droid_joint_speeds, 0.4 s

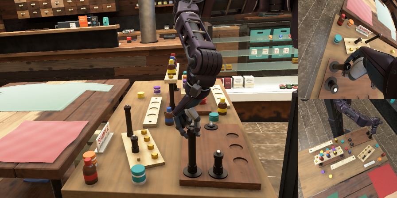R joints 93 25 -122 91 78 -72 139, 509 -109 150, -12 29 -95, 35 -88 -32, 10, tips 9 22 104, 15 52 105, 5 37 52, -8 36 47, -18 35 43. Torso joints 774. Base. Camera 916 335 477, -50 -80 -34, -83 55 -7

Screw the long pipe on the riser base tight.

[0.00, -0.08, -0.03, -0.11, 0.19, -0.07, 0.42, 1.00, 0.000, 0.000, 0.000, 0.000, 0.000, 0.000, 0.000, 0.000, 0.000, 0.000, 0.000, 0.000, 0.000, 0.000, 0.000, 0.004, 0.000, 0.000, 0.000]
